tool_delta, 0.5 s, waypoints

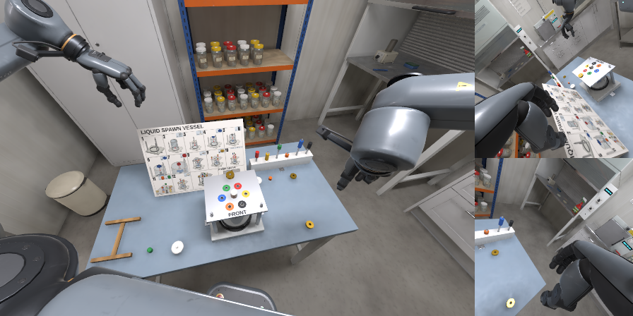R 287 355 245, 0 100 -1, 83 0 56, 44, tips 17 16 124, 26 77 125, 6 77 124, -13 40 66. L -330 259 462, 0 100 0, -99 0 -16, 40, tips 16 -18 123, 26 -75 125, 6 -75 125, -13 -40 67. Base. Head 10 48. Camera 671, 0 74 67, 100 0 0

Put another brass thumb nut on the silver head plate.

R502499687500500533501t500500500r500500500 L498499501500500500501t500501500i500500500m500500500r500500500 B500500500
